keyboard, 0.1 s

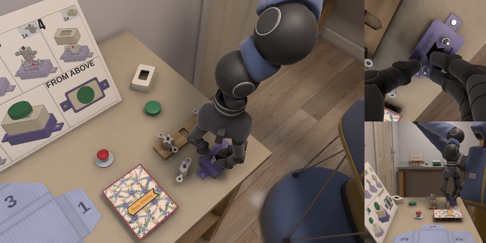R 111 612 352, 0 100 0, 95 0 -30, 13, tips 0 -19 176, 15 16 178, -15 18 178. Base. Camera 665, 5 81 59, 100 -6 0

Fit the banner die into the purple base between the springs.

> a1 r9 z6 thumb 0 -3 0 index 0 4 0 middle 0 4 0
